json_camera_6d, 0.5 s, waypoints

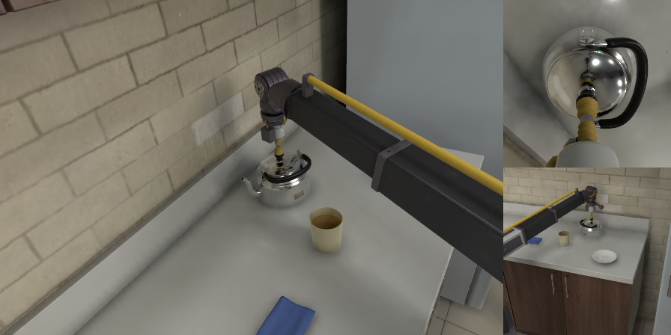R 73 -40 945, 13 81 57, 69 34 -64, 40. Camera 1540, -14 -81 -57
{"arm": {"position": [0.073, -0.040, 0.945], "rotation": [0.709, -0.481, 0.517, 0.693, 0.336, -0.638], "gripper": 0.040}}

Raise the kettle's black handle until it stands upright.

{"arm": {"position": [0.104, -0.021, 0.892], "rotation": [0.704, -0.529, 0.474, 0.710, 0.535, -0.458], "gripper": 0.040}}
